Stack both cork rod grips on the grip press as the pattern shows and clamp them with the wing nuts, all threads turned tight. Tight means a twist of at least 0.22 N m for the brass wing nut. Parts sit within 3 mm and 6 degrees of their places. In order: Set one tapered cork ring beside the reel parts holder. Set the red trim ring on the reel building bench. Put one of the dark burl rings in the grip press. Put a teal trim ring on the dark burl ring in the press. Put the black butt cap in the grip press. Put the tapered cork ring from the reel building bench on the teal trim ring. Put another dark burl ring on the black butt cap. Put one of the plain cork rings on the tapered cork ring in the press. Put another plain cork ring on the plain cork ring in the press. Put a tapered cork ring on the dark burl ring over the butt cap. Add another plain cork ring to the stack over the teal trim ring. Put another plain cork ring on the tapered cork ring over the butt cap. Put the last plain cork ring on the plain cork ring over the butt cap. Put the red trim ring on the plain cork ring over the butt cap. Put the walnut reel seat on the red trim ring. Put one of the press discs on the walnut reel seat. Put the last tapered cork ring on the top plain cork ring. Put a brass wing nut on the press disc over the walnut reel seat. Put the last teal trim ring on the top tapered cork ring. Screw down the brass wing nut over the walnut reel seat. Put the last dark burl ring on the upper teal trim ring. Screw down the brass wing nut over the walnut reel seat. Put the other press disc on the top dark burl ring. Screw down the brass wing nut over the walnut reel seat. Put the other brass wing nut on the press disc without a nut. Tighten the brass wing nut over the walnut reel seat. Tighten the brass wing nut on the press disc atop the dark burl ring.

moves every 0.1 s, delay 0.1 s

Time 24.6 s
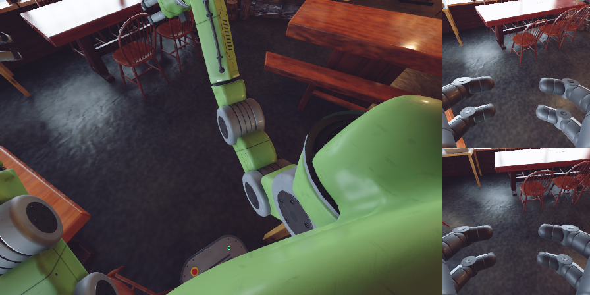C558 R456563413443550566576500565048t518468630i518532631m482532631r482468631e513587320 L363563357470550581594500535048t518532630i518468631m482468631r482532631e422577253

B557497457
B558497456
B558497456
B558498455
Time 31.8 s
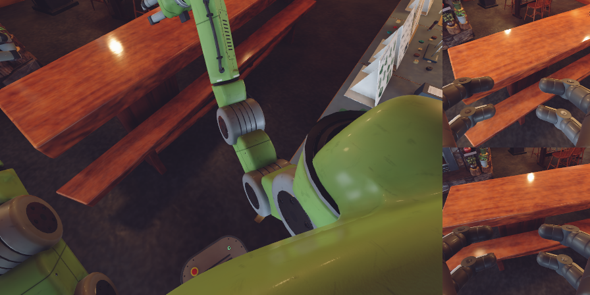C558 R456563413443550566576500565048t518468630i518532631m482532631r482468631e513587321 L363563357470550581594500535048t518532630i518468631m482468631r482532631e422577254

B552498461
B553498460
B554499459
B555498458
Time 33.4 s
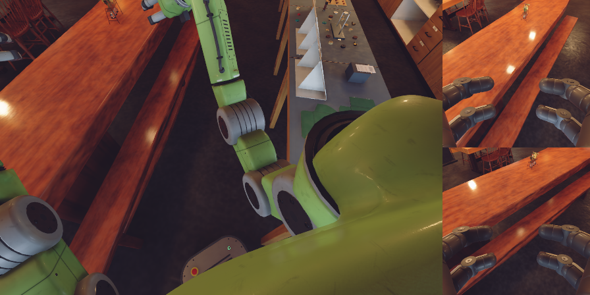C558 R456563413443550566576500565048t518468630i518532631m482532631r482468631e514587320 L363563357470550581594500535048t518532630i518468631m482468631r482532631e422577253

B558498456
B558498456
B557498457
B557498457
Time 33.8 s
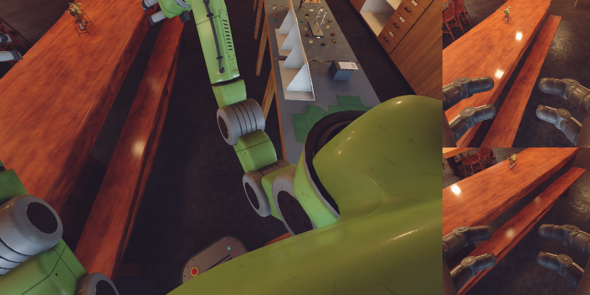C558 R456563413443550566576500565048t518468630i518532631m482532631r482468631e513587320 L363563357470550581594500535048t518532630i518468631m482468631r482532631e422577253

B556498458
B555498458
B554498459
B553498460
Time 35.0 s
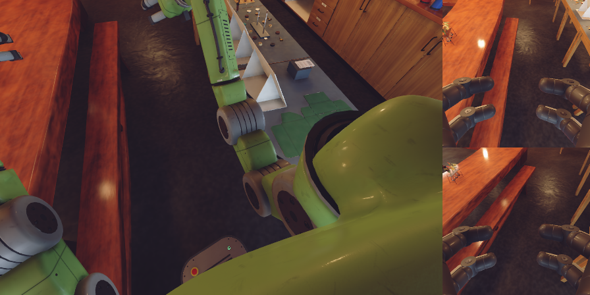C558 R456563413443550565576500565048t518468630i518532631m482532631r482468631e514587320 L363563357470550581594500535048t518532630i518468631m482468631r482532631e422577253

B541498469
B539499470
B537499472
B535499473
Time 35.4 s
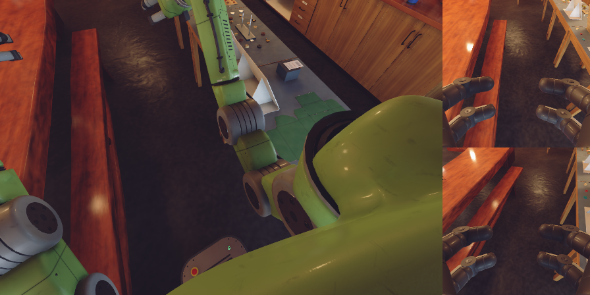C558 R456563413443550565576500565048t518468630i518532631m482532631r482468631e513587320 L363563357470550581594500535048t518532630i518468631m482468631r482532631e422577254

B533499475
B532500476
B530500478
B528500480
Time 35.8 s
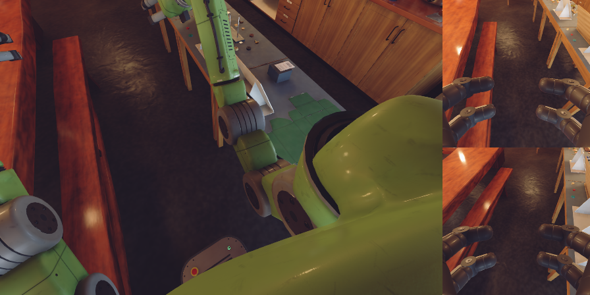C558 R456563412443550565576500565048t518468630i518532631m482532631r482468631e513587321 L363563357469550581594500535048t518532630i518468631m482468631r482532631e421577254

B525499481
B523500482
B521500484
B519500486
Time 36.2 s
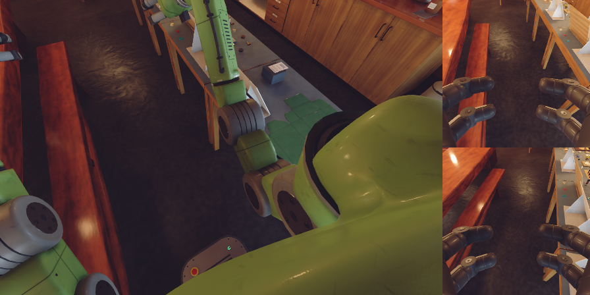C558 R456563412443550565576500565048t518468630i518532631m482532631r482468631e514587321 L363563357470550581594500535048t518532630i518468631m482468631r482532631e421577255

B516499488
B514500489
B512500491
B509500493
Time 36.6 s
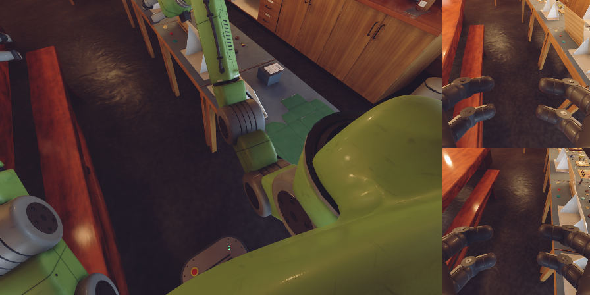C558 R456563412443550565576500565048t518468630i518532631m482532631r482468631e513587322 L363563357469550581594500535048t518532630i518468631m482468631r482532631e421577255

B507500495
B505500496
hold
B501500500
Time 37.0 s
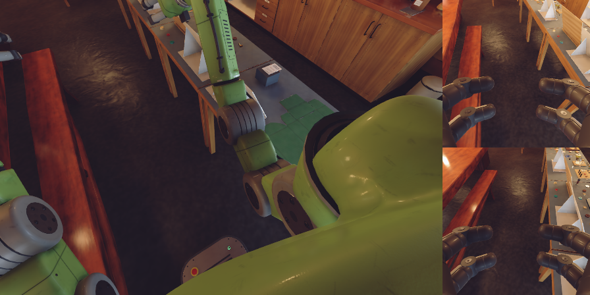C558 R456563412443550565576500565048t518468630i518532631m482532631r482468631e513587322 L363563357470550581594500535048t518532630i518468631m482468631r482532631e421577256

B502500500
B505500500
B509500500
B512500500
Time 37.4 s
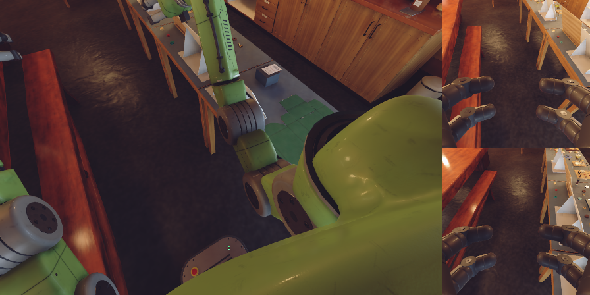C558 R456562413443550566576500565048t518468630i518532631m482532631r482468631e513587323 L363563357469550581594500535048t518532630i518468631m482468631r482532631e420577257

B515500500
B517500500
B520500500
B522500500
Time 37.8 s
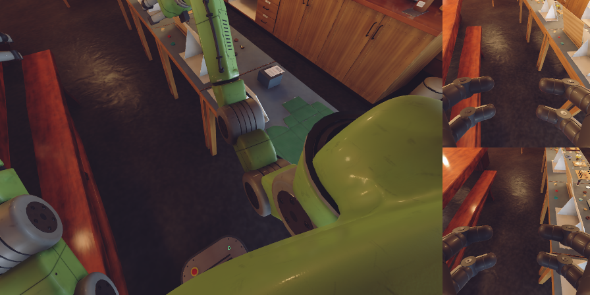C558 R456563413443550565576500565048t518468630i518532631m482532631r482468631e514587322 L363563357470550581594500535048t518532630i518468631m482468631r482532631e421577256

B525500500
B527500500
B530500500
B532500500
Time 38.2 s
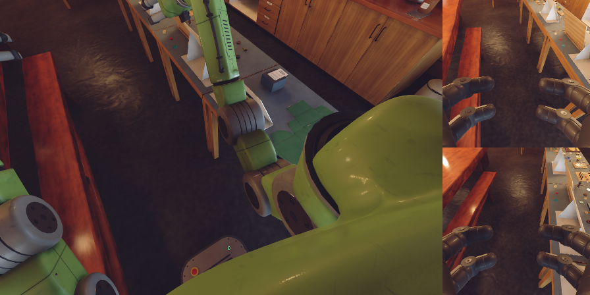C558 R456563413443550566576500565048t518468630i518532631m482532631r482468631e514587322 L363563357469550581594500535048t518532630i518468631m482468631r482532631e421577256

B535500500
B537500500
B539500500
B541500500
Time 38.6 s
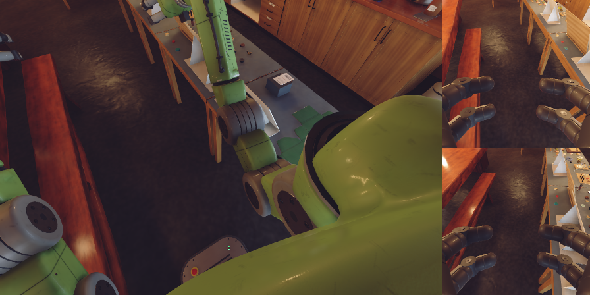C558 R456563413443550565576500565048t518468630i518532631m482532631r482468631e514587321 L363563357470550581594500535048t518532630i518468631m482468631r482532631e421577255

B543500500
B545500500
B547500500
B549500500
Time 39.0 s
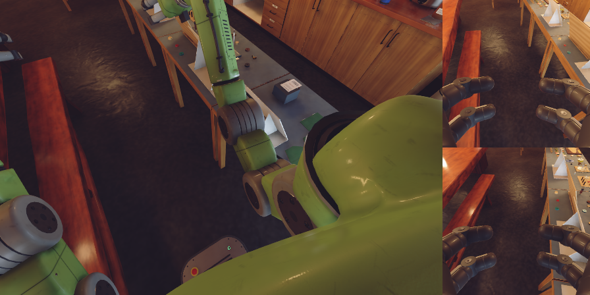C558 R456563413443550566576500565048t518468630i518532631m482532631r482468631e514587321 L363563357469550581594500535048t518532630i518468631m482468631r482532631e422577255

B550500500
B552500500
B553500500
B554500500
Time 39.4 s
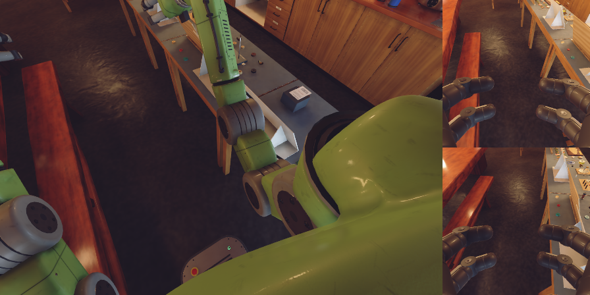C558 R456563413443550566576500565048t518468630i518532631m482532631r482468631e514587320 L363563357470550581594500535048t518532630i518468631m482468631r482532631e422577254

B554500500
B555500500
B557500501
B557500501
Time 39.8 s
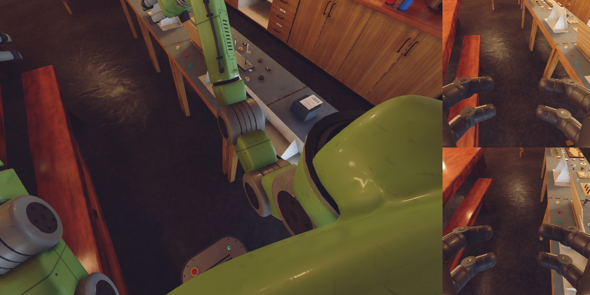C558 R456563413443550566576500565048t518468630i518532631m482532631r482468631e515587320 L363563357470550581594500535048t518532630i518468631m482468631r482532631e422577254

B558500500
B558500499
B558500500
B558500500
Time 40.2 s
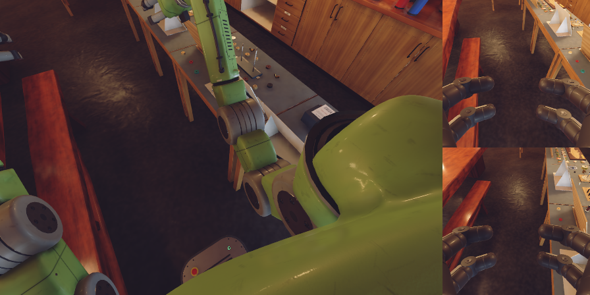C558 R456563413443550565576500565048t518468630i518532631m482532631r482468631e513587322 L363563357470550581594500535048t518532630i518468631m482468631r482532631e421577257

B558500500
B558501500
B558501500
B557500500
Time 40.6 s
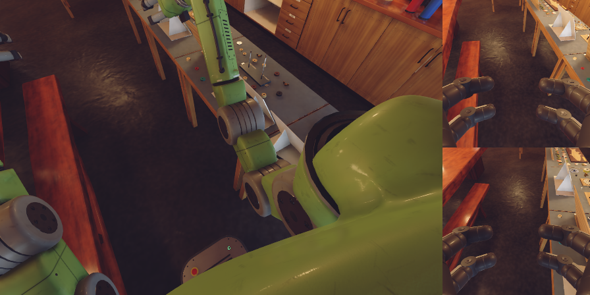C558 R456563413443550565576500565048t518468630i518532631m482532631r482468631e515587320 L363563357469550581594500535048t518532630i518468631m482468631r482532631e422577254

B556499500
B556500500
B555500500
B554500500
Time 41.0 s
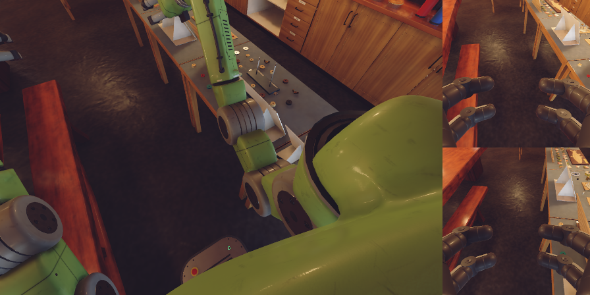C558 R456563413443550566576500565048t518468630i518532631m482532631r482468631e515587320 L363563357470550581594500535048t518532630i518468631m482468631r482532631e422577254

B552500500
B552500500
B550500500
B548500501
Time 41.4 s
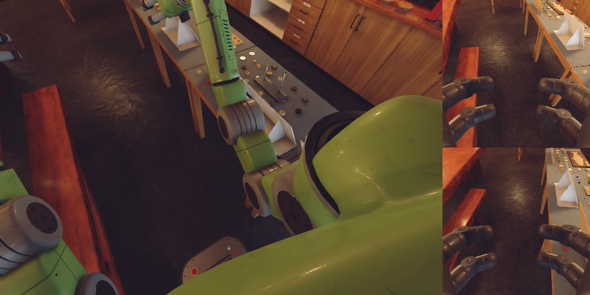C558 R456563413443550565576500565048t518468630i518532631m482532631r482468631e515587320 L363563357470550581594500535048t518532630i518468631m482468631r482532631e422577254

B547500500
B545500500
B543500500
B541500500
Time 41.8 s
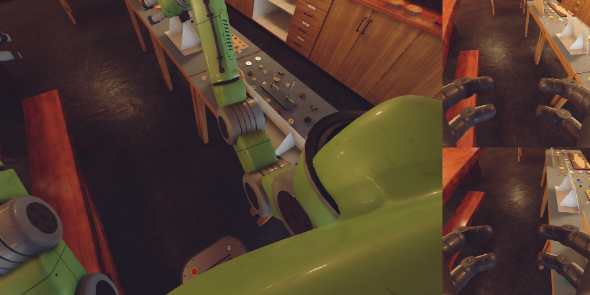C558 R456563413443550565576500565048t518468630i518532631m482532631r482468631e514587320 L363563357470550581594500535048t518532630i518468631m482468631r482532631e422577254

B539500500
B537500500
B534500500
B533500500
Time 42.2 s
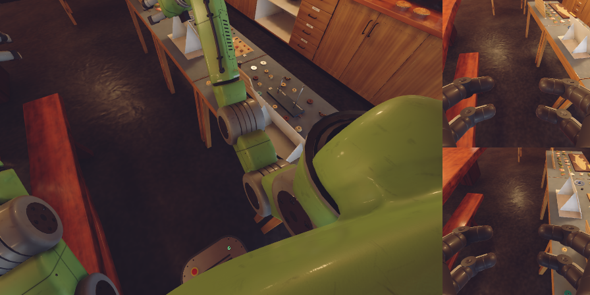C558 R456563413443550565576500565048t518468630i518532631m482532631r482468631e513587322 L363563357470550581594500535048t518532630i518468631m482468631r482532631e421577256

B530500500
B528500500
B524500500
B522500500
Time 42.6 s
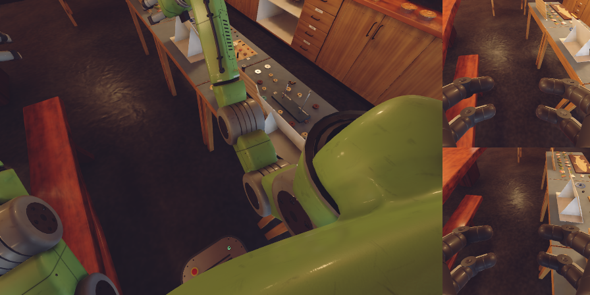C558 R456563412443550565576500565048t518468630i518532631m482532631r482468631e514587321 L363563357470550581594500535048t518532630i518468631m482468631r482532631e422577255

B520500500
B517500500
B514500500
B511500500
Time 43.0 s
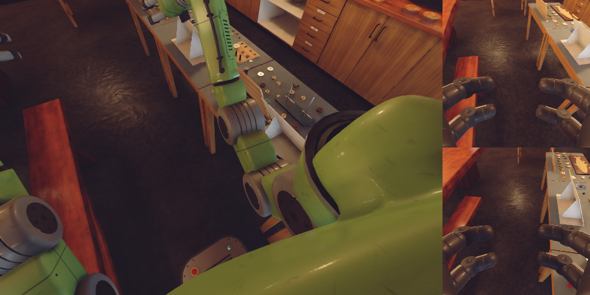C558 R456563412443550565576500565048t518468630i518532631m482532631r482468631e514587321 L363563357470550581594500535048t518532630i518468631m482468631r482532631e421577256

B509500500
B505500500
B503500500
hold
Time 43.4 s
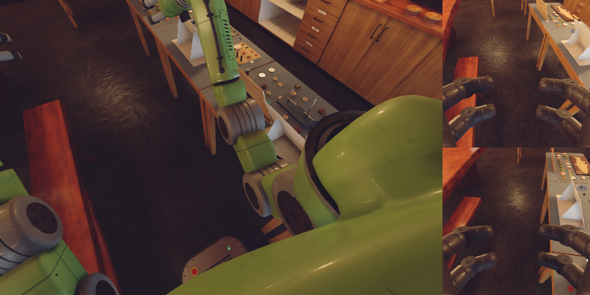C558 R456563412443550565576500565048t518468630i518532631m482532631r482468631e514587322 L363563357470550581594500535048t518532630i518468631m482468631r482532631e421577256

hold
hold
hold
hold
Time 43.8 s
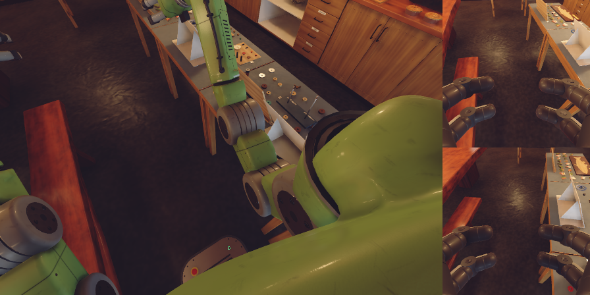C558 R456563413443550566576500565048t518468630i518532631m482532631r482468631e513587323 L363563357469550581594500535048t518532630i518468631m482468631r482532631e421577257

B501500500
B504500500
B509500500
B513500500
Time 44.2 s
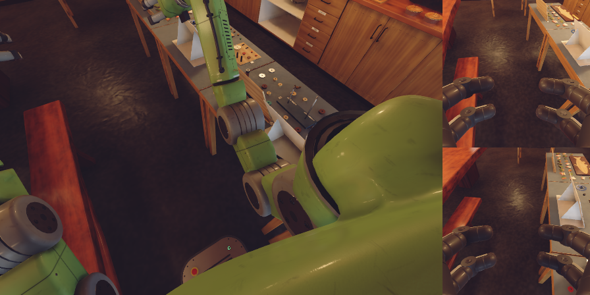C558 R456563413443550566576500565048t518468630i518532631m482532631r482468631e513587323 L363563357469550581594500535048t518532630i518468631m482468631r482532631e421577257

B517500500
B521500500
B525500500
B529500500
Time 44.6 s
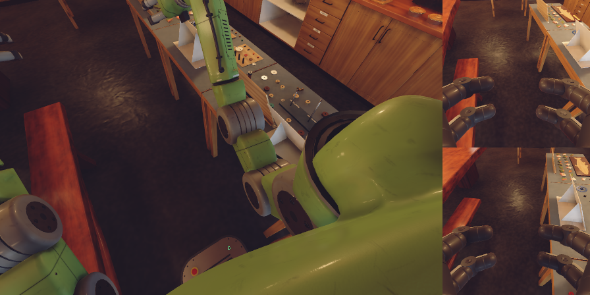C558 R456563413443550565576500565048t518468630i518532631m482532631r482468631e513587322 L362563357470550581594500535048t518532630i518468631m482468631r482532631e421577256

B532500500
B535500500
B538500500
B542501500
